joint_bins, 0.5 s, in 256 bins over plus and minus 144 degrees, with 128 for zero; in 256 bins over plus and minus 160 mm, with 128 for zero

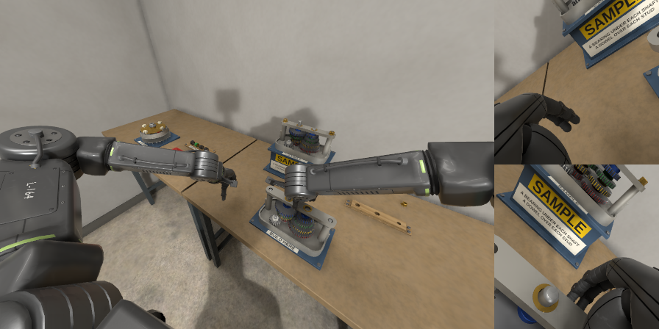R joints 114 6 -123 101 71 -69 115, 521 15 142, 0 -1 -100, 97 -26 0, 29, tips 13 17 105, 21 58 105, 5 58 105, -9 36 47, -19 35 43. L joints 114 65 -127 124 51 -58 78, 496 262 131, 0 0 -100, -100 -9 0, 75, tips 13 4 104, 20 -83 105, 5 -83 105, -8 -34 55, -17 -33 50. Torso joints 774. Base. Camera 134 35 577, 72 30 -62, 39 -92 0

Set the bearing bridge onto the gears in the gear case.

127 128 128 127 128 128 127 44 128 128 128 128 128 128 128 128 128 128 128 128 128 128 128 128 128 128 128 128 128 128 235 128 128 128 128 128 128 128 128 128 128 128 128 128 128 128 128 128 128 128
